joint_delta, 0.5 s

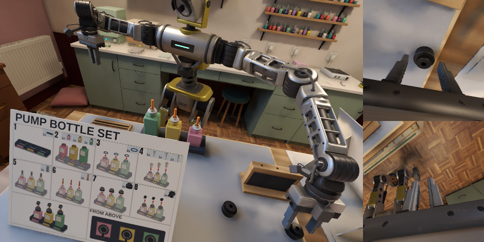R joints 94 89 -73 126 -77 107 -140, 300 -360 223, 0 0 -100, -1 -100 0, 18. L joints 95 65 -121 50 -71 56 1, 498 608 49, 25 9 -96, -33 94 0, 57. Torso joints 383. Base. Camera 837 343 533, -73 -30 -62, -45 88 11

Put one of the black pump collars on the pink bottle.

L457485510473526479481500 B500500500
